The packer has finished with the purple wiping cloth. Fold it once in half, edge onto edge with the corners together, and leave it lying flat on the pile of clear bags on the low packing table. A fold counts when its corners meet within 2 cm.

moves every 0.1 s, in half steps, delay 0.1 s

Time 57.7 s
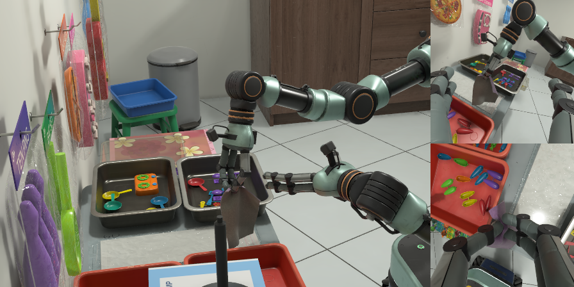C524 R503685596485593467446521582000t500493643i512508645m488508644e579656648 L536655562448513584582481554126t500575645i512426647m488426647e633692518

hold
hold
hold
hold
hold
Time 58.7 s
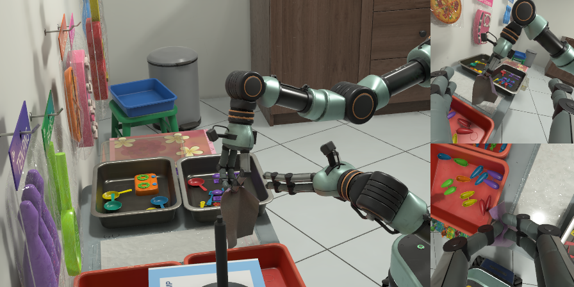C524 R503685596485593467446521582000t500493643i512508645m488508644e579656648 L536655562448513584582481554126t500575645i512426647m488426647e633692518

hold
hold
hold
hold
hold
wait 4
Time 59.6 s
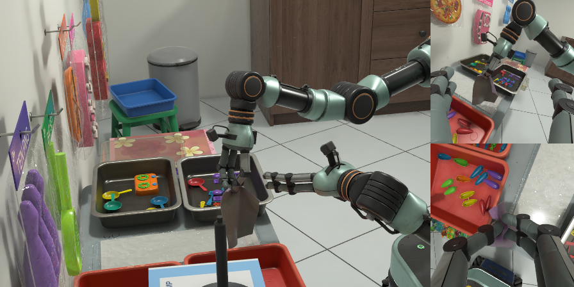C524 R503685596485593467446521582000t500493643i512508645m488508644e579656648 L536655562448513584582481554126t500575645i512426647m488426647e633692518

hold
hold
hold
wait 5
R500508503500502500500
R500518507500506503500
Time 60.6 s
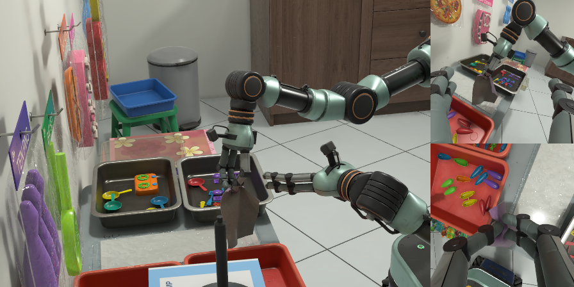C524 R503685596485593467446521582000t500493643i512508645m488508644e579656648 L536655562448513584582481554126t500575645i512426647m488426647e633692518

R494530518504506505500
R484536531508506506500
R476540545511506508500
R473538552513506510500
R470540555514506511500
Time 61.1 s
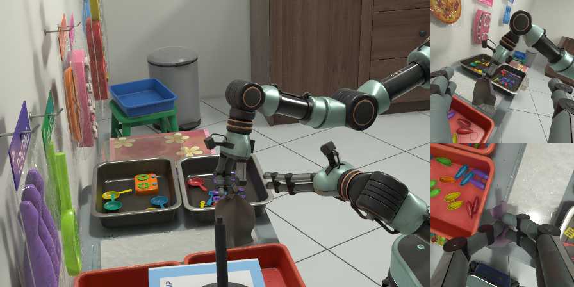C524 R498694603479594473450513586000t500493643i512508645m488508644e581663650 L536655562448513584582481554126t500575645i512426647m488426647e633692518

R469538557516506512500
R472542557516506512500
R470542555516508512500
R475546549516508509500i500494498
R481546538516506509500m500494498
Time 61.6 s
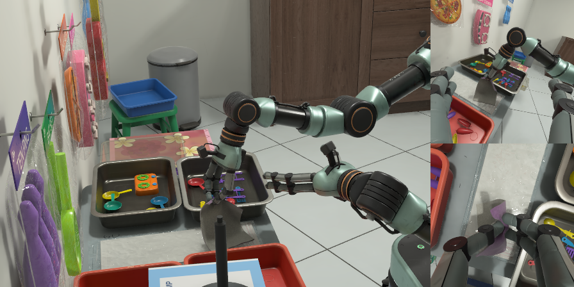C524 R489707619468594489455495589000t500494643i512508645m488508645e581668654 L536655562448513584582481554126t500575645i512426647m488426647e633692518

R490540523511504508500
R498532509508504506500t500507497
R502516504
hold
hold
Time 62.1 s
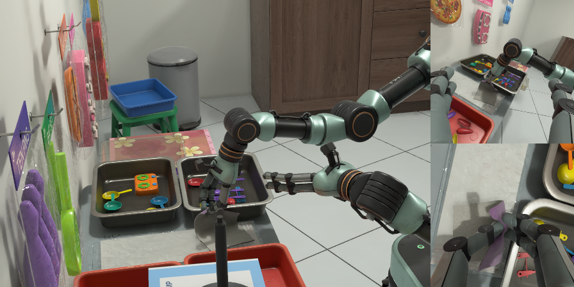C524 R488714622464593496458488590000t500494643i512508645m488508645e582671654 L536655562448513584582481554126t500575645i512426647m488426647e633692518

hold
hold
hold
hold
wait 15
R506498489497496500500
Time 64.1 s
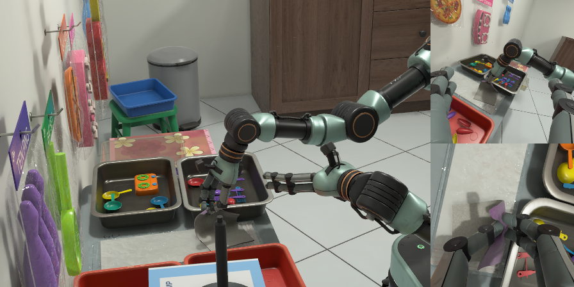C524 R488714622464593496458488590000t500494643i512508645m488508645e582671654 L536655562448513584582481554126t500575645i512426647m488426647e633692518

R513500477493494500500
R519502462486492499500
R521504456481492498500
R522512451480496497500t500508497i500493498
R520520457481504495500
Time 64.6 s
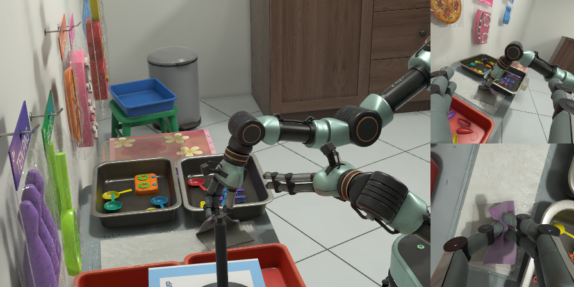C524 R492715612466592483453499588000t500494643i512508645m488508645e585674652 L536655562448513584582481554126t500575645i512426647m488426647e633692518

R515526471486506495500
R509528484491506496500i500492497m500493498
R504522495494504498500
R502518501498504499500t500509496
R500508503500502500500m500493497
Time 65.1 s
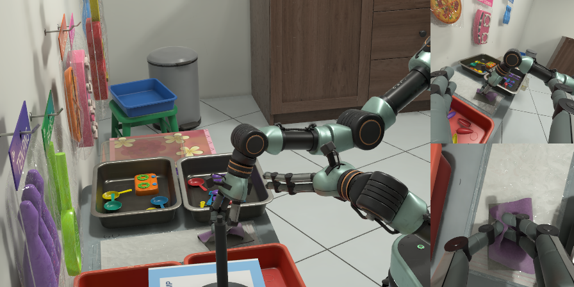C524 R494722608468592478457507590000t500493644i512508646m488508646e586676652 L536655562448513584582481554126t500575645i512426647m488426647e633692518

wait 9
Rt500507496i500493497m500494497
Rt500500499i500500499m500500499
Rt500492501i500507500m500507500
Rt500489502i500509501m500509501
Rt500489502i500509501m500509501
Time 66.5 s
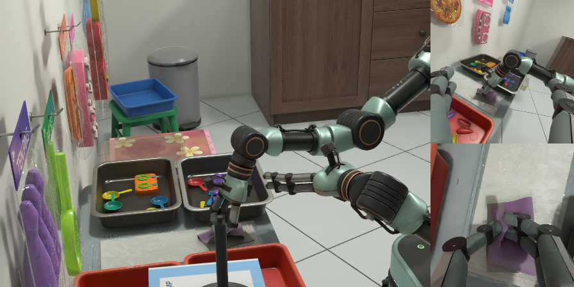C524 R494722608468592478458507590008t500487644i512512646m488512645e586676652 L536655562448513584582481554126t500575645i512426647m488426647e633692518

Rt500494501i500505501m500505501
hold
hold
R500494503t500496500i500505500m500505500
R500486503
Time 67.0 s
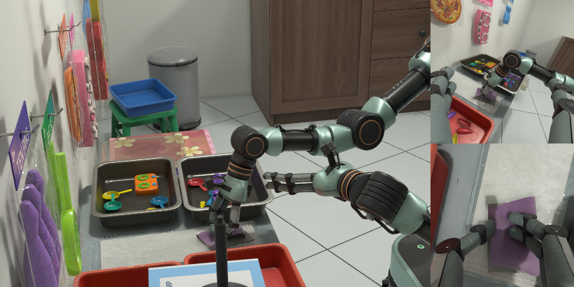C524 R494722608468592478458507590020t500481646i512518647m488518646e586676652 L536655562448513584582481554126t500575645i512426647m488426647e633692518

R502474504t500493500i500507500m500507500
R504464505499500502500
R509452514496498505500t500494500i500506500m500506500
R516442532492496511500
R523434545489496517500t500494500i500506500m500506500
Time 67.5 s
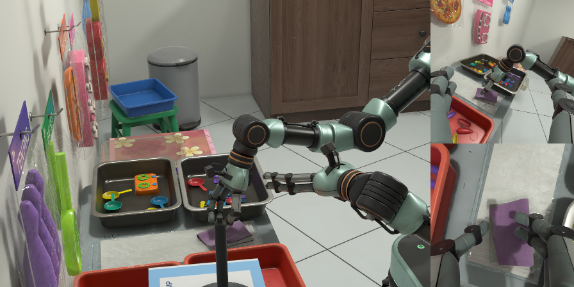C524 R495712611464590475456508590037t500472646i512526647m488527646e588680652 L536655562448513584582481554126t500575645i512426647m488426647e633692518

R526428555488496519500
R528424556487494520500t500494500i500506500m500506500
R528426556485494519500
R526434552487494517500t500496500i500505500m500505500
R520448540490496513500t500497500
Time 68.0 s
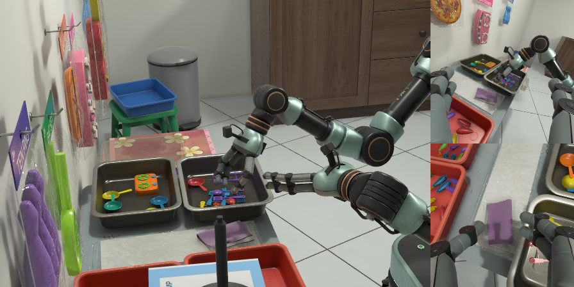C524 R501694624451579463451510587051t500465646i512533647m488533646e595692658 L536655562448513584582481554126t500575645i512426647m488426647e633692518

R512466527496498509500
hold
hold
hold
hold
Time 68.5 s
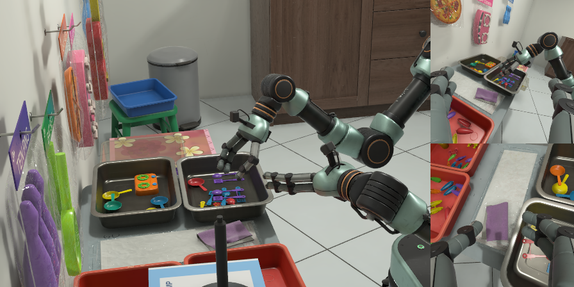C524 R503690627448576461450510586055t500464646i512535647m488535646e595693660 L536655562448513584582481554126t500575645i512426647m488426647e633692518

R497504500503494502500t500496500i500504500m500504500
R493510500510488507500t500487500i500513500m500513500
R487518500516482512500t500480500i500520500m500520500
R486524499521478516500t500482500i500518500m500518500
R483528499522476517500
R482528497524474518500m500505500
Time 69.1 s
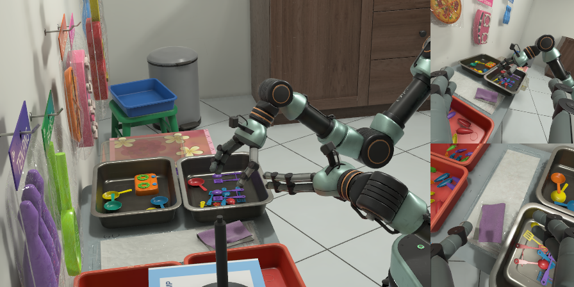C524 R500694627447576463438495578094t500444646i512555647m488555647e596694660 L536655562448513584582481554126t500575645i512426647m488426647e633692518

R481526498524474518500
R481528498525474517500
R483528499525474517500
R483526499522474517500
R483526499522474517500
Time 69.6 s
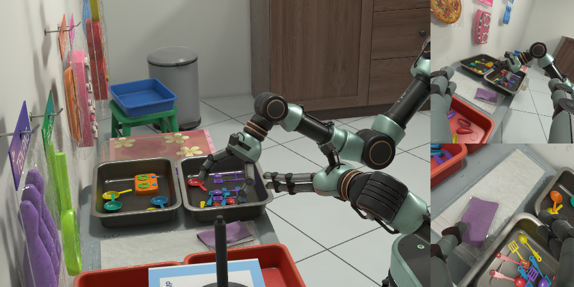C524 R495702626444575466424469558099t500441646i512557647m488558647e597694660 L536655562447513584582481554126t500575645i512426647m488426647e633692518

R483528499522476517500
R484528501521478516500
R489528502516482512500
R492528507510490507500
R497528508
